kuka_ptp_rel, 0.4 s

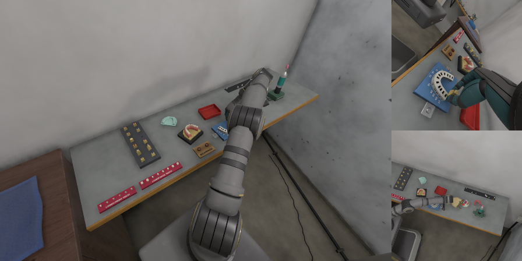R joints 60 56 -5 47 34 102 -140, 355 -382 51, 12 -2 -99, 28 96 1, 4, tips 13 28 104, 13 50 106, 5 38 52. Torso joints 457. Base. Head -39 48. Camera 1 108 608, 52 -43 -74, -63 -78 0

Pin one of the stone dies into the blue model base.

PTP_REL {A1 -0.07, A2 0.04, A3 0.02, A4 0.53, A5 -0.05, A6 -0.51, A7 -0.26}
GRIP(0.0)
